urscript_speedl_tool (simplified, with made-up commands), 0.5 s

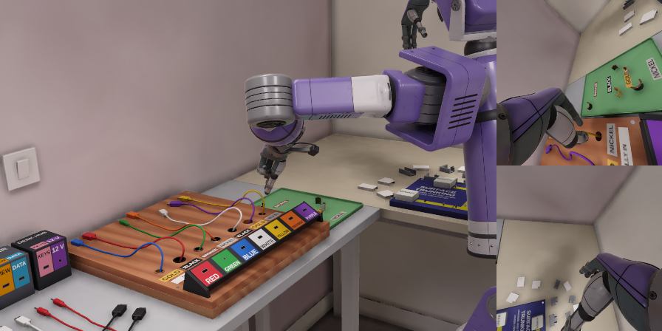R 520 208 1939, 9 88 -47, -22 47 85, 96, tips 15 -12 123, 21 106 124, 4 106 125, -13 107 122. L 27 527 1523, -33 94 2, 0 3 -100, 5, tips 16 -32 125, 16 -61 126, 7 -44 74, -10 -40 66. Base. Camera 645, -1 29 96, 100 5 0

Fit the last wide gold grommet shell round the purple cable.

right: speedl(in_tool([0.000, 0.000, 0.000, 0.00, 0.00, 0.00]), a=5)
right: rq_move(0)
right: set_thumb([0.000, 0.000, 0.000])
right: set_index([0.000, 0.000, 0.000])
right: set_middle([0.000, 0.000, 0.000])
right: set_ring([0.000, 0.000, 0.000])
left: speedl(in_tool([-0.044, 0.032, 0.015, 0.21, 0.05, 0.75]), a=5)
left: rq_move(242)
left: set_thumb([0.000, 0.000, 0.000])
left: set_index([0.000, 0.000, 0.000])
left: set_middle([0.000, 0.000, 0.000])
left: set_ring([0.000, 0.000, 0.000])
set_base([0.000, 0.000, 0.000])
